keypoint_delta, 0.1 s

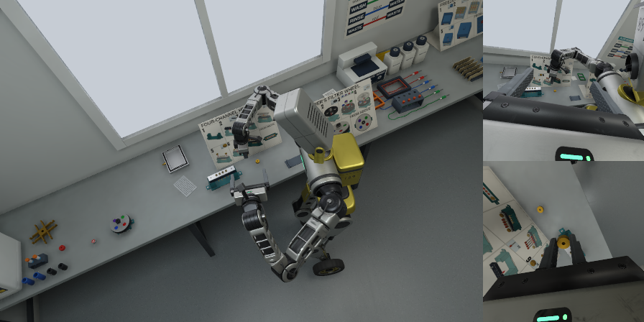R -187 1407 951, 0 100 0, 6 0 -100, 23. L -132 1070 625, -9 25 96, 99 -3 10, 110. Base. Camera 1629, -12 83 54, 99 15 0

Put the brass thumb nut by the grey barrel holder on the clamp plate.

R473521500499500477503500524 L500500500 B500500500
